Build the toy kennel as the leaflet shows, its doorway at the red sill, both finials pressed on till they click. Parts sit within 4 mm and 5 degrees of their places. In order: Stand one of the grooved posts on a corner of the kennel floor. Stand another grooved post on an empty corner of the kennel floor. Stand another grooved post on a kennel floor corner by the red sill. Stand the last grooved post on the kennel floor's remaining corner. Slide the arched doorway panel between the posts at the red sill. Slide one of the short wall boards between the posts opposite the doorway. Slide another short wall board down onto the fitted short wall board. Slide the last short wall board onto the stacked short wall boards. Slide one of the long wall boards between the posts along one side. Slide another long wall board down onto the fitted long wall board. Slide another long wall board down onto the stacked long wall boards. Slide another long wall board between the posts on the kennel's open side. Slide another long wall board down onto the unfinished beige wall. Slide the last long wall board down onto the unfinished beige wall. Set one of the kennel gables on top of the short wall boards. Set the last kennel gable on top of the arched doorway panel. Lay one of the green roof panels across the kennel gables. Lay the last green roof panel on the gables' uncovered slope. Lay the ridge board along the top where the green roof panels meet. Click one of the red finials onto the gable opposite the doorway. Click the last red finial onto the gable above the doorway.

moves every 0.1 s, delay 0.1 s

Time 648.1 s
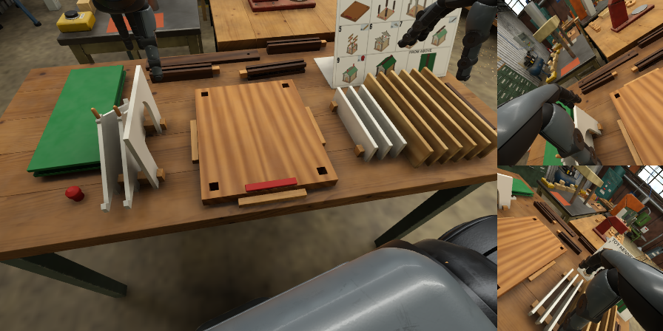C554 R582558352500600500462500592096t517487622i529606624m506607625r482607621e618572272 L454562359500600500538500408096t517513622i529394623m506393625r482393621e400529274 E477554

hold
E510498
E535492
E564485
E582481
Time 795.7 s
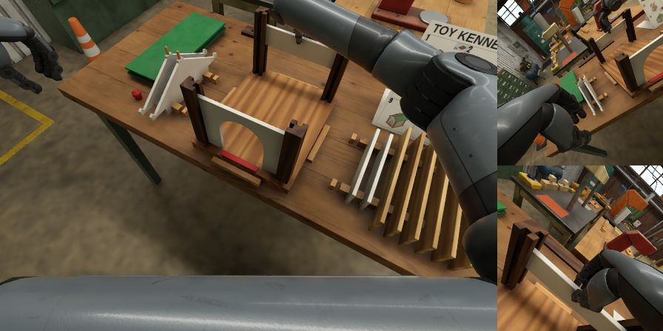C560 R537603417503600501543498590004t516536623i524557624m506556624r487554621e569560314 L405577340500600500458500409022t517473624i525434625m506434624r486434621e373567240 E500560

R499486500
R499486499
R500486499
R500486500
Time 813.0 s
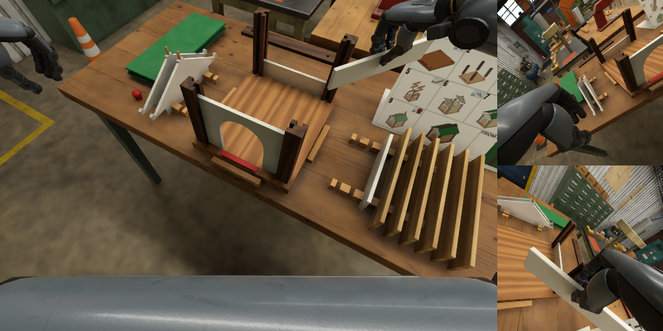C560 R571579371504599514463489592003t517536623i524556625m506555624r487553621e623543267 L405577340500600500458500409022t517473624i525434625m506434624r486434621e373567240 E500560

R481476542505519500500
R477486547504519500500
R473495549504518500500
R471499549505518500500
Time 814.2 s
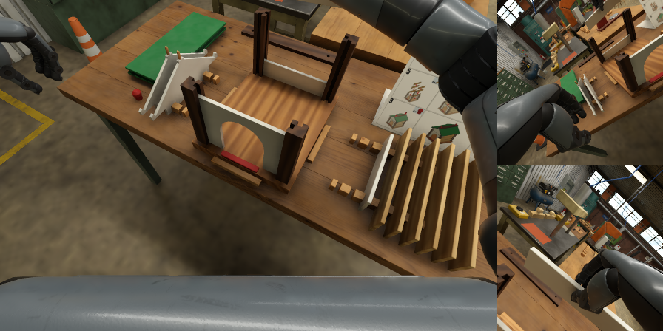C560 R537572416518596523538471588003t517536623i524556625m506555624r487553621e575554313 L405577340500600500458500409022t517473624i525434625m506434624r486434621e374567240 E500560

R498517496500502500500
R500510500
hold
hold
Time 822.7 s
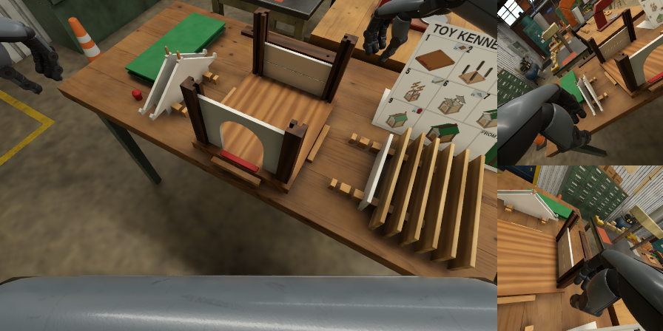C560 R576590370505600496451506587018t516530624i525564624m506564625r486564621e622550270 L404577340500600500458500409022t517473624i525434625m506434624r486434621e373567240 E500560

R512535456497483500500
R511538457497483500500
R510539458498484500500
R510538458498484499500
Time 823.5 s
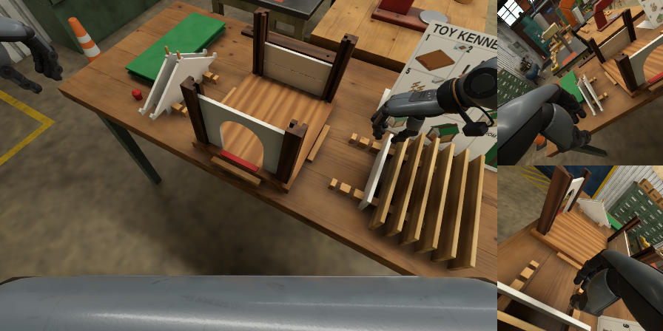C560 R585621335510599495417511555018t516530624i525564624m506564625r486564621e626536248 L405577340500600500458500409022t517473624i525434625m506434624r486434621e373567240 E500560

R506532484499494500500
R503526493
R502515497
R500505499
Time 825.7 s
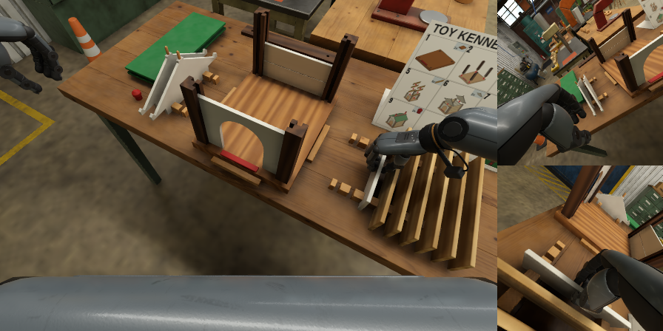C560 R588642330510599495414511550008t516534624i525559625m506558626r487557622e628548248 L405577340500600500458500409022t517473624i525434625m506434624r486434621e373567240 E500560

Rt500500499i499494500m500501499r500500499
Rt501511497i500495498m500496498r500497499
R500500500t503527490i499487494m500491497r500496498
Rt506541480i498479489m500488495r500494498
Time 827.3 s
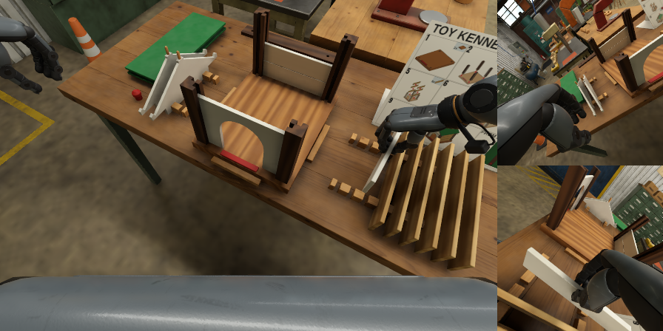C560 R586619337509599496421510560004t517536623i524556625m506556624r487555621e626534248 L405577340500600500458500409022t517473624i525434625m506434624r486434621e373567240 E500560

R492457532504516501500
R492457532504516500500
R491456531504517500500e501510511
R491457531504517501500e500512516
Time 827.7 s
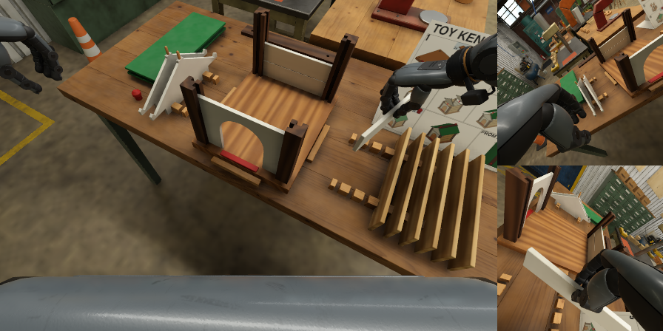C560 R583601351508600500437505578004t517536623i524557625m506556624r487555621e626537252 L404577340500600500458500409022t517473624i525434625m506434624r486434621e373567240 E500560

R491457532504516501500e499516521
R491458532504516500500e497518526
R490459533504517500500e493517533
R487462536504517501500
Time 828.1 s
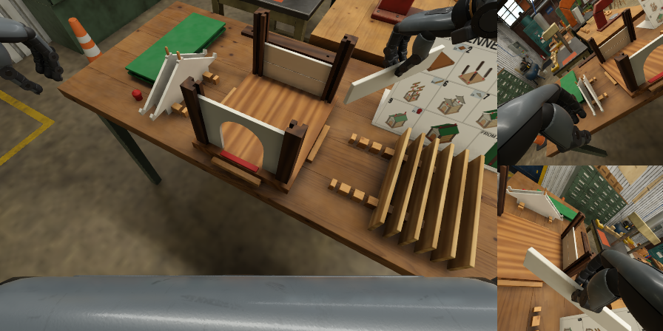C560 R579582365508600503458500591004t517536623i524557625m506556624r487555621e624544263 L405577340500600500458500409022t517473624i525434625m506434624r486434621e373567240 E500560

R483469539504517501500
R479479543504517500500
R474489545504517500500
R471496546505517500500
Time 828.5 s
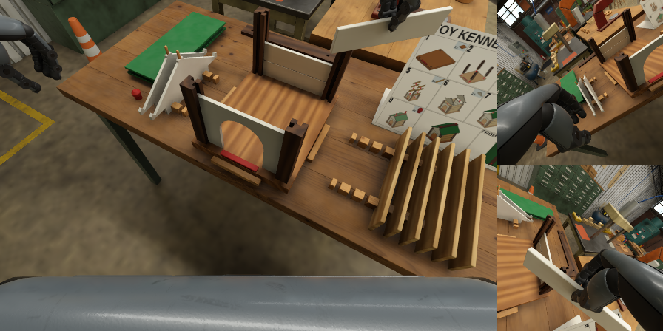C560 R571570382508600506483495598004t517536623i524557625m506556624r487555621e615551284 L404577340500600500458500409022t517473624i525434625m506434624r486434621e373566240 E500560

R471499546505517500500
R471501546504516500500
R471501546504516500500
R471502546505516500500
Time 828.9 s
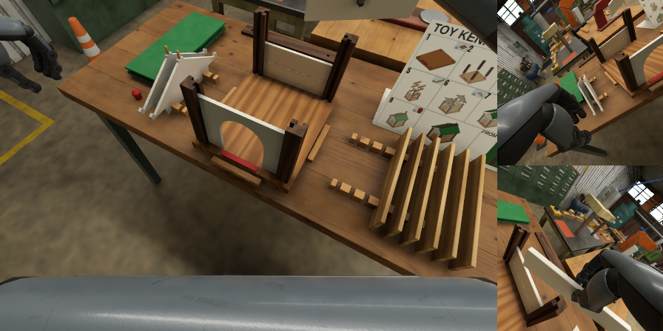C560 R558569402510599509508490599004t517537623i524557625m506556624r487555621e596553303 L405577340500600500458500409022t517473624i525434625m506434624r486434621e373566240 E500560

R468502540505516500500t507540477i498475487m500486492
R464502529505517500500e449493524
R464504513504516500500e458496516
R466510496504513500500e475502508
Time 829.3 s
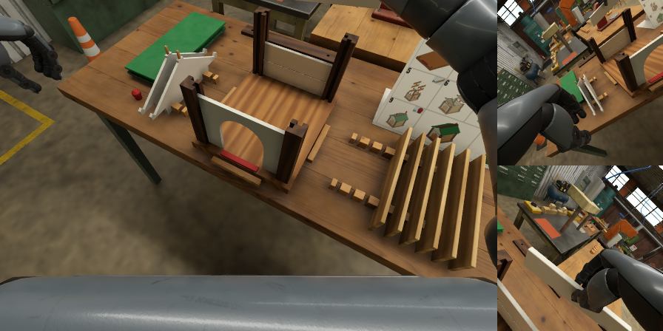C560 R544570417513598513532483593003t517536623i524557625m506556624r487555621e575551313 L405577340500600500458500409022t517473624i525434625m506434624r486434621e373567240 E500560

R476517489503509500500e489508503
R489519492e497512500
R498517497e500509500
R500509500
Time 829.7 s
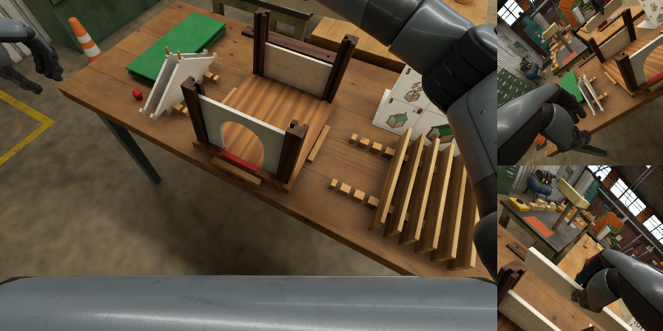C560 R535576414514598515542480589003t517536623i524557625m506556624r487555621e573555314 L405577340500600500458500409022t517473624i525434625m506434624r486434621e373567240 E500560

R500502500
hold
R500500499500501500500
hold
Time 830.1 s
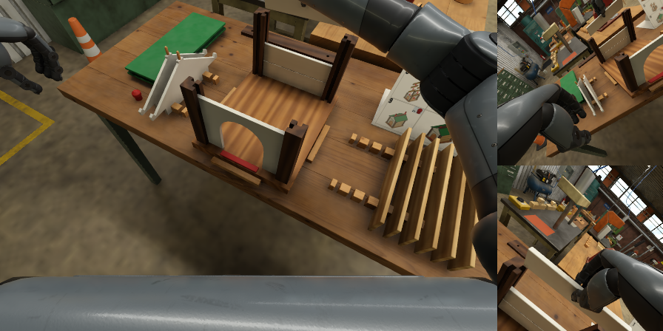C560 R535578414514598515542480589003t517536623i524557625m506556624r487555621e573555314 L405577340500600500458500409022t517473624i525434625m506434624r486434621e373567240 E500560

hold
hold
R500501499501500499500
R500502499502500498500
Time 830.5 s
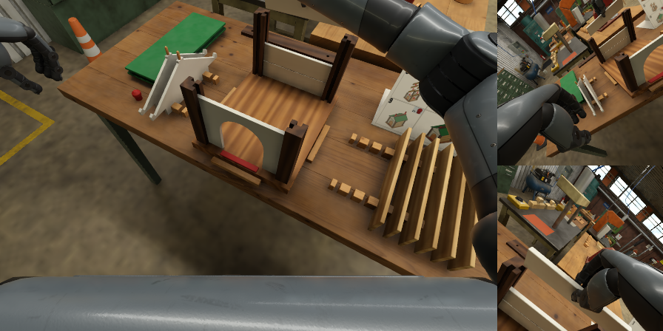C560 R535578414514598515543480588003t517536623i524557625m506556624r487555621e572555314 L405577340500600500458500409022t517473624i525434625m506434624r486434621e373567240 E500560

R501503499
R501504499502500499500
R500504499
R500504500500500499500
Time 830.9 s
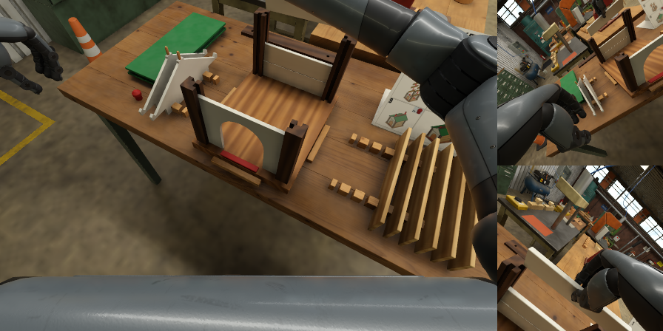C560 R535580414516597518542477588003t517536623i524557625m506556624r487555621e573556313 L405577340500600500458500409022t517473624i525434625m506434624r486434621e373567240 E500560

R499504500
R499503500500499499500
R499503499500498499500
R498503499500497500500
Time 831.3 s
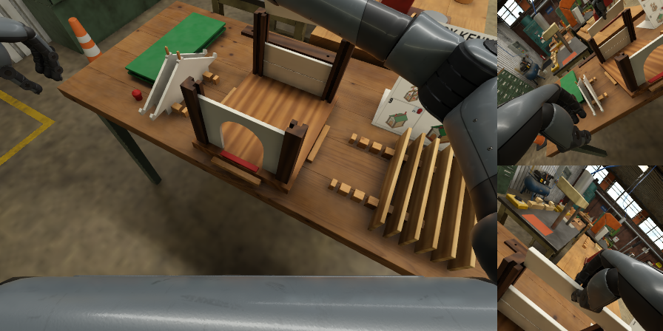C560 R535581414517597518541476588003t517536623i524557625m506556624r487555621e573557313 L405577340500600500458500409022t517473624i525434625m506434624r486434621e373567240 E500560

R498503499501498502500
R499503500501499503500
R500503500501500503500
R500502500502500502500
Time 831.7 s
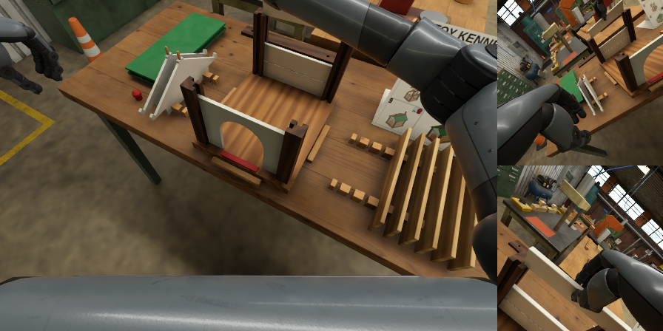C560 R534583414514597519539477589003t517536623i524557625m506556624r487555621e575558313 L405577340500600500458500409022t517473624i525434625m506434624r486434621e373567240 E500560

R501501499502500502500
R501501498501501502500t506540478m500486492r500493497
R500501498500502501500
R499501498499502501500
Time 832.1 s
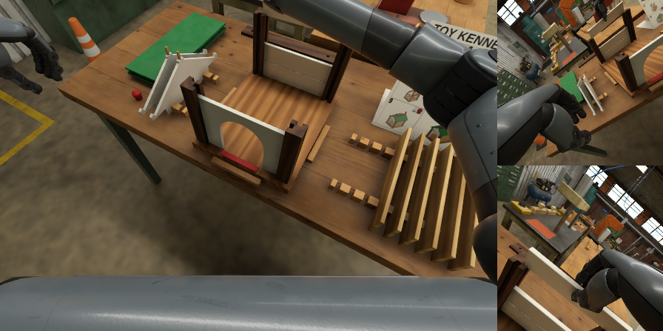C560 R535583414512597521541476588003t517536623i524557625m506556624r487554621e576559312 L405577340500600500458500409022t517473624i525434625m506434624r486434621e373567240 E500560

R500500500498502501500
R503500503493501503500
R505501506489500506500
R505503507487500508500
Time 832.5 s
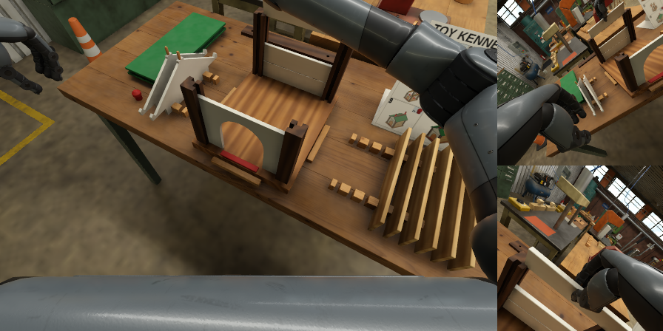C560 R535584414509599514544484589003t517536623i524557625m506556624r487555621e573558313 L405577340500600500458500409022t517473624i525434625m506434624r486434621e373567240 E500560

R504504507488500507500
R503502504493500504500
R501500501
hold
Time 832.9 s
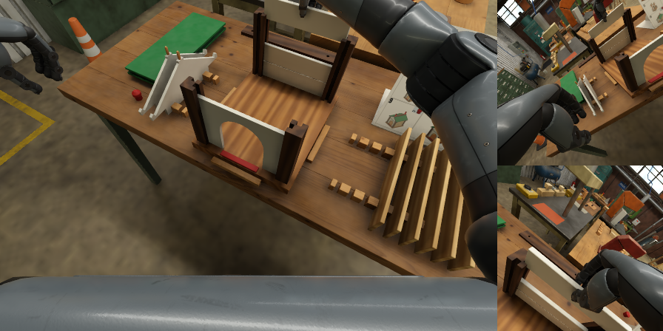C560 R536585416501600500544500590003t517536623i524557625m506556624r487555621e568555314 L405577340500600500458500409022t517473624i525434625m506434624r486434621e373567240 E500560

hold
hold
R501502501498500501500
R501504502497500502500
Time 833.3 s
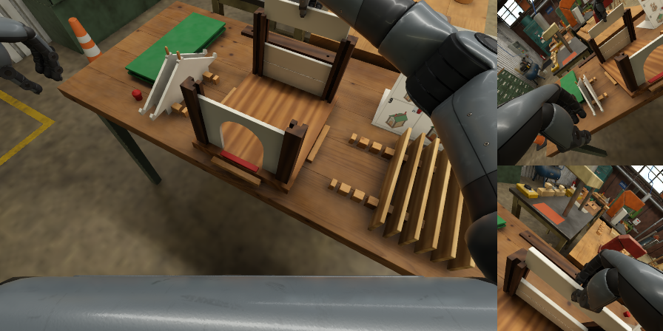C560 R536585416500600500544500590003t517536623i524557625m506556624r487555621e568555315 L404577340500600500458500409022t517473624i525434625m506434624r486434621e373567240 E500560

R500508502497500502500
R501513501497500501500
R501523500
R500531500
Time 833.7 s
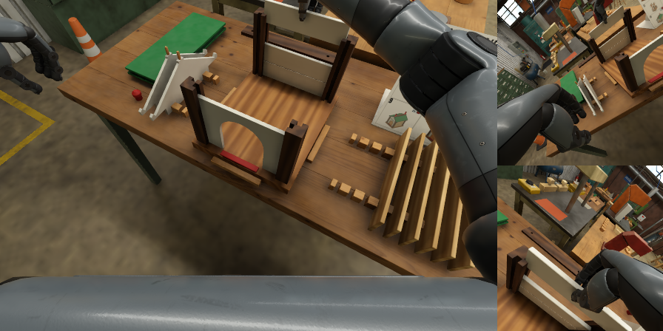C560 R537590417498600495544505590003t517536623i524557625m506556624r487555621e566557315 L405577340500600500458500409022t517473624i525434625m506434624r486434621e373567240 E500560

R500531500
R501526500
R500518500e501505499
R500511499
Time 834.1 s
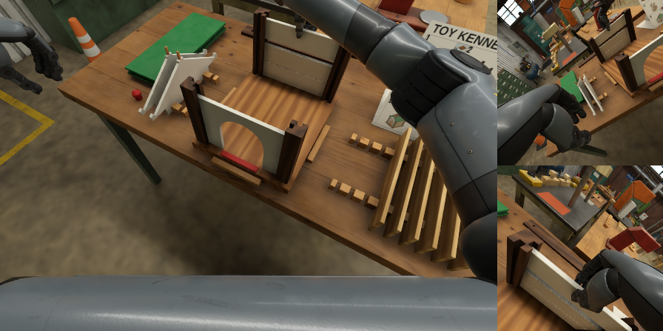C560 R537603417498600495544506590003t517536623i524557625m506556624r487555621e565561314 L405577340500600500458500409022t517473624i525434625m506434624r486434621e373567240 E500560

R500504500
hold
hold
Rt504531485i498480491m500489494r500495498
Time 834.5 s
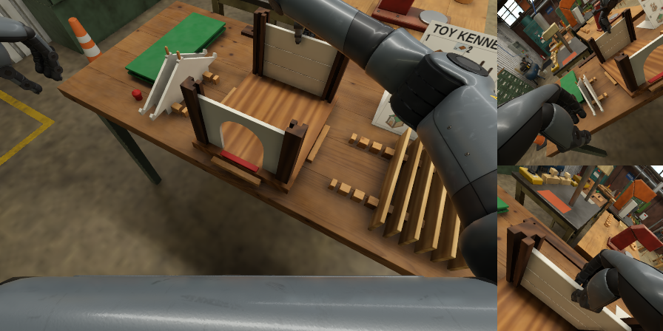C560 R537604417498600495544505590004t517536623i524557625m506556624r487555621e566562314 L405577340500600500458500409022t517473624i525434625m506434624r486434621e373567240 E500560

Rt501511497i499493498m500496499r500498499
R500501499t500499500i500501500m500501500r500501500
Rt500499500i500501500m500501500r500501500
R500501500t500499499i500502499m500502499r500502500
Rt500499500i500502500m500502500r500503500
Rt500495500i501505500m500506500r499507500
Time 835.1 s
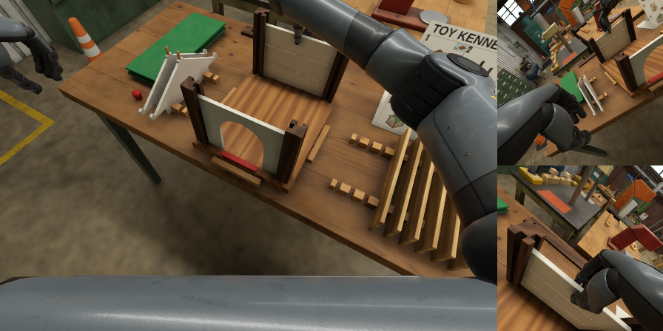C560 R537605417498600495544505590009t517533623i525559625m506558624r487557621e566562314 L405577340500600500458500409022t517473624i525434625m506434624r486434621e373567240 E500560

Rt500492500i501508500m500508500r499509500
Rt500495500i501506500m500506500
Ri500503500
hold
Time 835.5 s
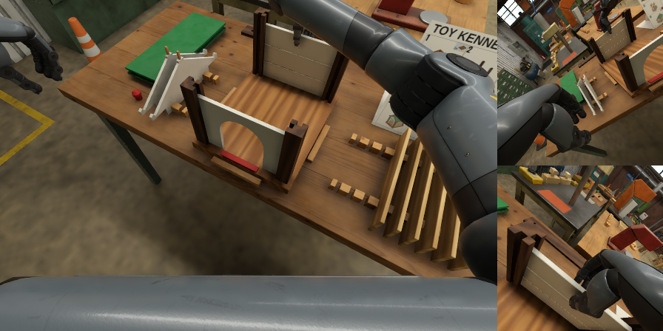C560 R537605417498600495544505590023t517527624i525566625m506566624r486566621e566562314 L405577340500600500458500409022t517473624i525434625m506434624r486434621e373567240 E500560

hold
R501487501t500503499i500498499r500499500
R503474502500499501500t501509498i500495499m500499500
R515465506500493501500t500503500i500499500m500500501
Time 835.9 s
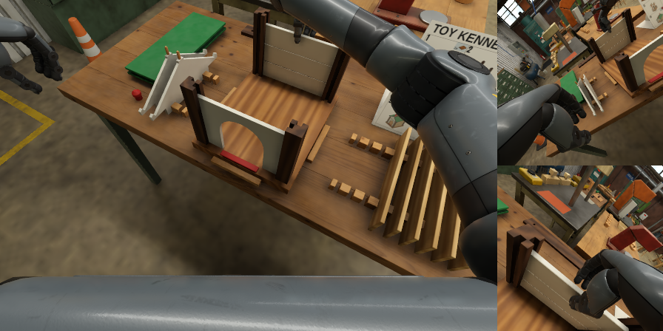C560 R537599417498600495543505590018t517530623i525564624m506566624r486565621e566559314 L405577340500600500458500409022t517473624i525434625m506434624r486434621e373567240 E500560

R528465507501488500500t501509498i500496499m500498499
R536468501501484500500t501516495i499491497m500495498
R538475490500482500500t499496501i500501501m500499500
R537486474501482501500m500501501e557503478
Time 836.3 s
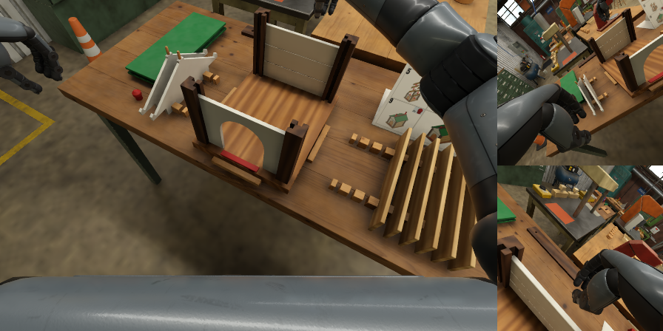C560 R551586417499600495523505597003t518541620i525558623m506562623r486565621e578555312 L405577340500600500458500409022t517473624i525434625m506434624r486434621e373567240 E500560

R533494460501482501500t499488503
R531499453500482500500
R529499452500483500500
R529501453500483501500
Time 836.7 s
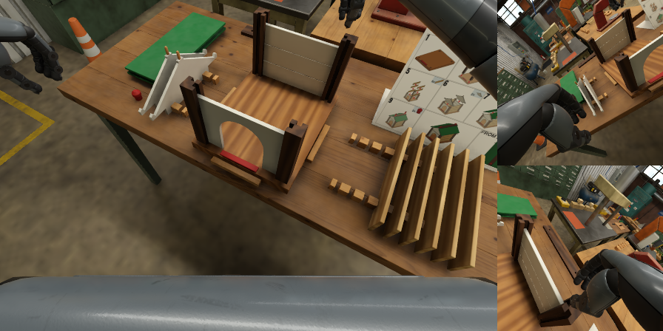C560 R564585399500600497497503600018t517529623i525564625m506564624r486565621e603559297 L404577340500600500458500409022t517473624i525434625m506434624r486434621e373567240 E500560

R529501453499483501500
R529502453499483501500
R529504452500482501500
R527510452500482500500e528483448
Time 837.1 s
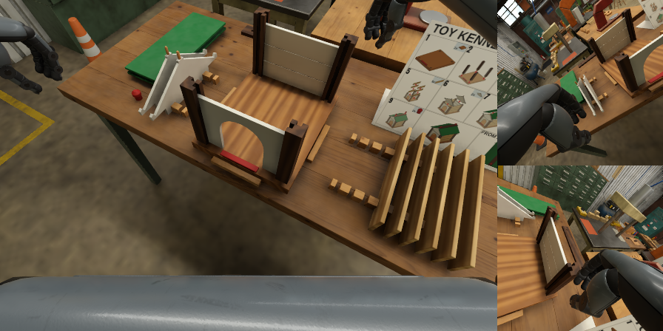C560 R577585379500600498471502596018t517529623i525564625m506564624r486565621e619557276 L404577340500600500458500409022t517473624i525434625m506434624r486434621e373567240 E500560

R524515453499482500500
R519522455499482501500
R516529456500483501500
R514533457500483501500
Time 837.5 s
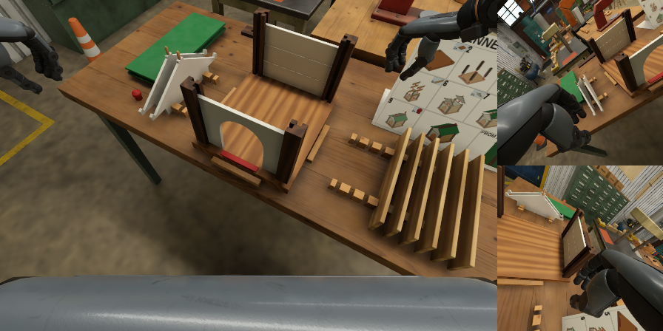C560 R586594359501600499447502585018t517529623i525564625m506564624r486565621e626547255 L404577340500600500458500409022t517473624i525434625m506434624r486434621e373567240 E500560

R513534458499483501500
R513533459499484501500e496462479
R511533460500484501500e488446491
R510533461500484500500e482445504
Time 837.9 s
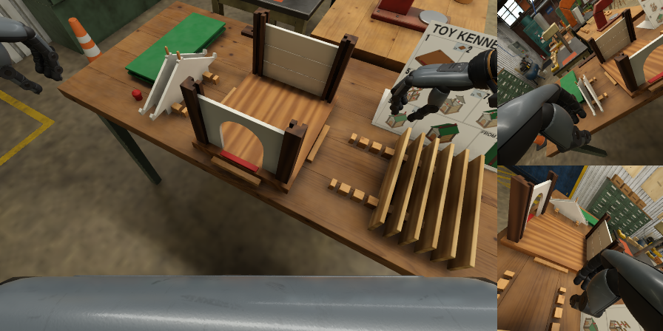C560 R591609342500600499427501569018t517529623i525564625m506564624r486565621e624529246 L404577340500600500458500409022t517473624i525434625m506434624r486434621e373567240 E500560

R511533461500484500500
R511533466500487500500
R509534473500490501500
R505532483500493501500
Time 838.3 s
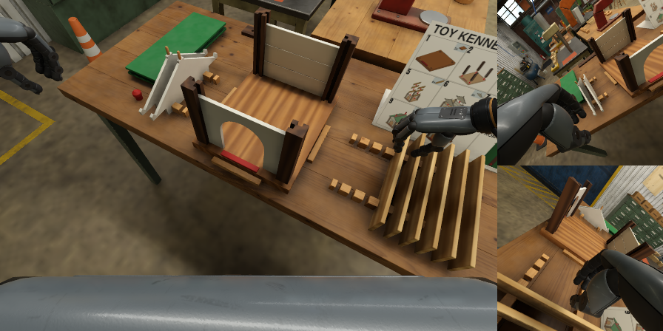C560 R596623327501600500415501553018t517529623i525564625m506564624r486565621e622522246 L405577340500600500458500409022t517473624i525434625m506434624r486434621e374567240 E500560

R503527492500496500500
R501516498
R499506499
R499500500
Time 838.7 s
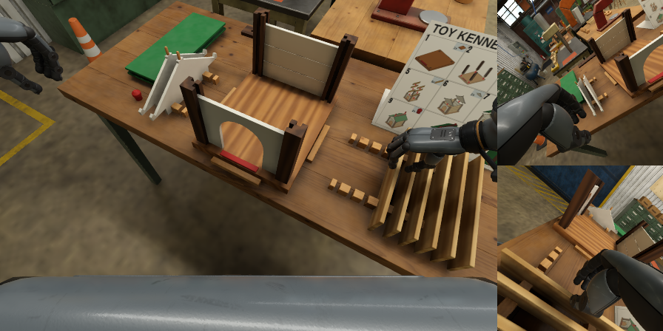C560 R596631325501600500413501550018t517529623i525564625m506564624r486565621e625530245 L404577340500600500458500409022t517473624i525434625m506434624r486434621e373567240 E500560

hold
hold
hold
hold
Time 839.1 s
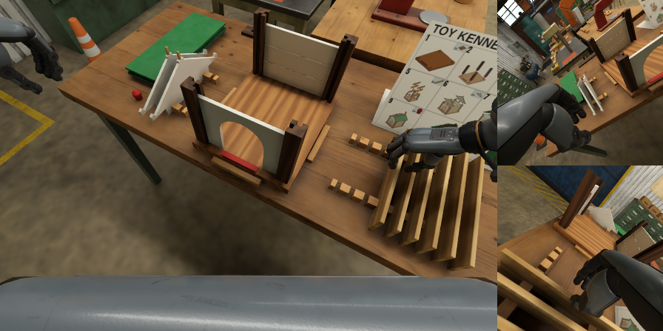C560 R596631325501600500413501550018t517529623i525564625m506564624r486565621e625530245 L404577340500600500458500409022t517473624i525434625m506434624r486434621e373567240 E500560

R501500500
hold
hold
R500507500
R500514501e506523494
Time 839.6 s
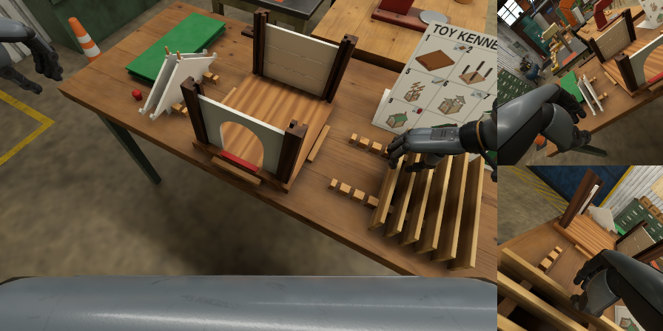C560 R596631325501600500413501550018t517529623i525564625m506564624r486565621e625532245 L405577340500600500458500409022t517473624i525434625m506434624r486434621e373567240 E500560

R500517501
R501515500
R501512500
R500509500
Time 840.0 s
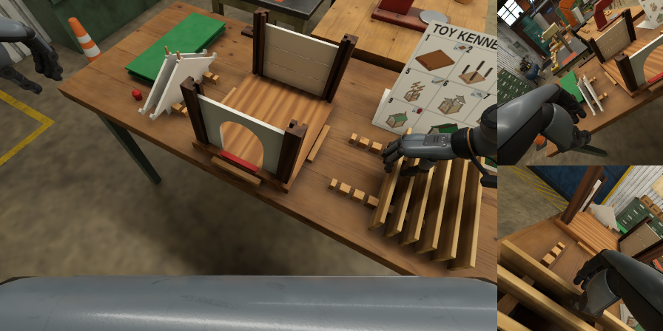C560 R596638325501600500413501550018t517529623i525564625m506564624r486565621e627541243 L404577340500600500458500409022t517473624i525434625m506434624r486434621e373567240 E500560

R499505500
hold
hold
hold
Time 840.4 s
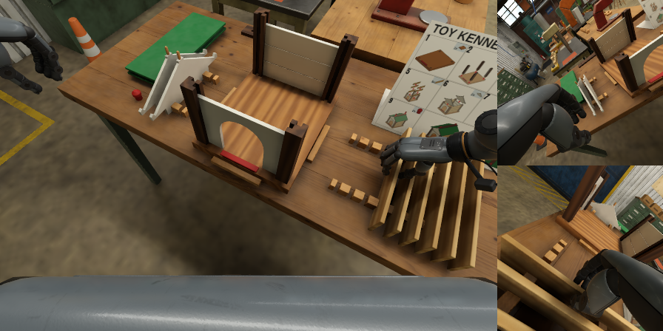C560 R596640325501600500413501550018t517529623i525564625m506564624r486565621e628542243 L405577340500600500458500409022t517473624i525434625m506434624r486434621e373567240 E500560

Rt500505500i499494499m500496500r500495500
hold
Ri499495500m500495500r500495500
Rt500504500i500496500m500495500r500495500
Rt500499500i500496500m500495500r500495500
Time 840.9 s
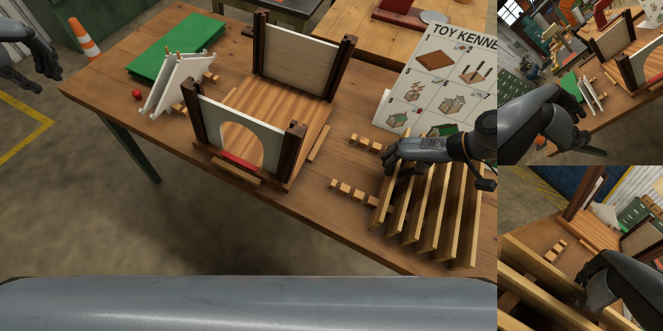C560 R596640325501600500413501550008t517534624i524558625m506559625r486559621e628542243 L405577340500600500458500409022t517473624i525434625m506434624r486434621e373567240 E500560

Ri500500499m500495500r500495500
Rt501509497i500496498m500499499r500495500
Rt503527490i499487495m500496497
Rt506540480i498480491m500492495r500494498
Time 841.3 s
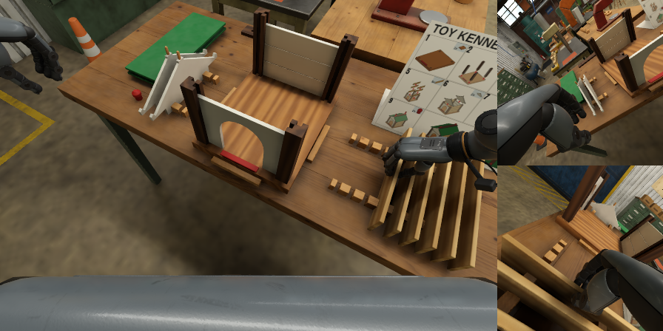C560 R596640325501600500413501550006t516534623i524556624m506556624r487556622e628542243 L405577340500600500458500409022t517473624i525434625m506434624r486434621e373567240 E500560

Rt507542477i498478489m500489494r501491496
Ri498477488
hold
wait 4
R500496500
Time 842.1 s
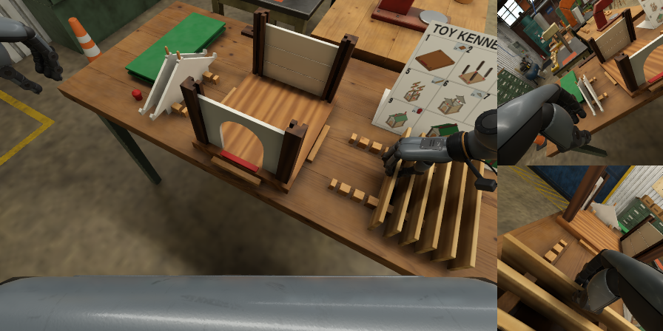C560 R596640325501600500413501550004t516536623i524555624m506556624r487556622e628542243 L405577340500600500458500409022t517473624i525434625m506434624r486434621e373567240 E500560

R500489500
R501482500
R501476500
R500475500
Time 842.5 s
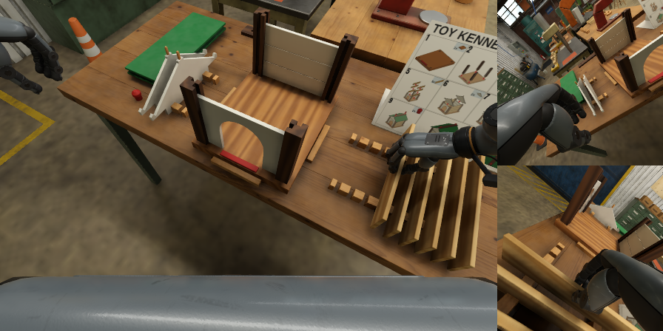C560 R597633325501600500413501550004t516536623i524556624m506556624r487555622e626534244 L404577340500600500458500409022t517473624i525434625m506434624r486434621e373567240 E500560

R499479500
R499486500
R500493500
hold
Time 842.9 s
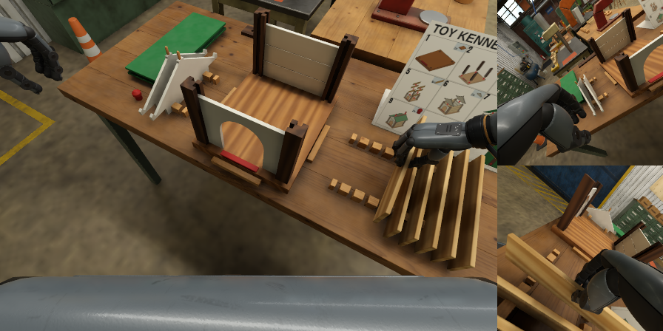C560 R597626326501600500413501550004t517536623i524556624m506556624r487555621e623524247 L405577340500600500458500409022t517473624i525434625m506434624r486434621e373567240 E500560

hold
Rt507540478i498476488m500490496
R500498500 L500498500
R500491500e500491500 L500492500e500491500
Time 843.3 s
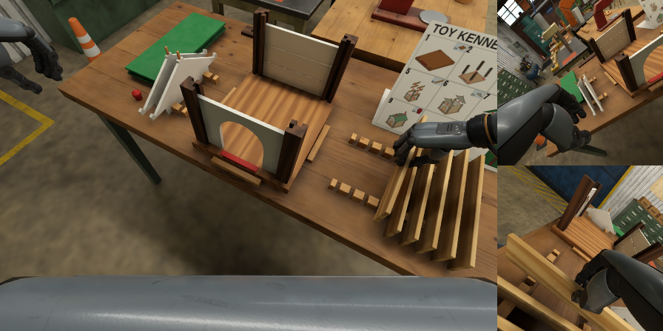C560 R596626326501600500414501550004t517536623i524556624m506556624r487554621e623524247 L405577340500600500458500409022t517473624i525434625m506434624r486434621e373567240 E500560

R500483500e500483500 L499483500e500482500
R500476499e498475501 L500476499e500478500
R500475499e496472502 L500475499e500478502
R500477500e498475501 L500477500e500479501
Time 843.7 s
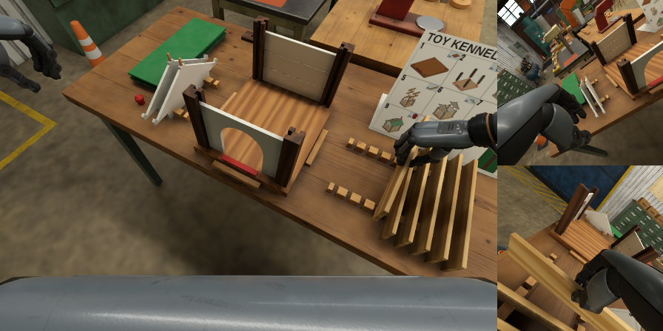C560 R596625326501600500413501550004t517536623i524556624m506556624r487554621e622522247 L405575340500600500458500409022t517473624i525434625m506434624r486434621e373566241 E500560

R500479500e500479500 L499479500e500479500
R500480500e501481499 L500481500e500480499
R500485499e504488497 L500486500e501482498
Rt506539478i498475487
